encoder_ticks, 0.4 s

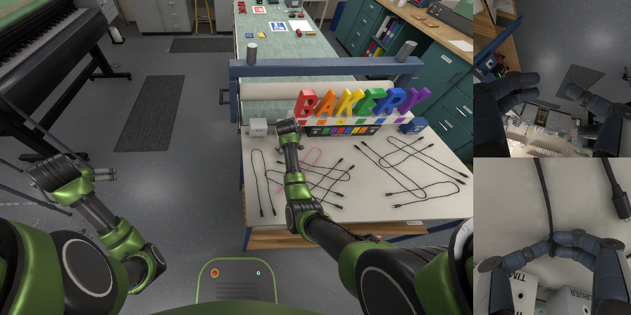R joints -2 25 80 -29 -77 -125, 676 -247 2, 7 6 -100, -62 78 0, 5, tips 0 -11 128, 12 10 130, -12 11 131. L joints 42 7 134 -12 -104 -120, 426 483 164, 48 -11 -87, -11 98 -19, 31, tips 0 25 130, 12 -24 131, -12 -24 131. Torso joints 575. Base. Head 0 55. Camera 106 1 750, 57 0 -82, 0 -100 0
2028,2335,2955,1717,1173,624,5,0,-11,128,12,10,130,-12,11,131,2524,2125,3578,1910,862,684,31,0,25,130,12,-24,131,-12,-24,131,575,0,0,2048,2047,2674

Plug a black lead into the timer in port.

2028,2337,2957,1717,1169,622,0,0,-9,127,12,7,129,-12,8,129,2524,2125,3578,1911,863,684,32,0,25,129,12,-24,130,-12,-24,130,575,0,0,2048,2048,2674
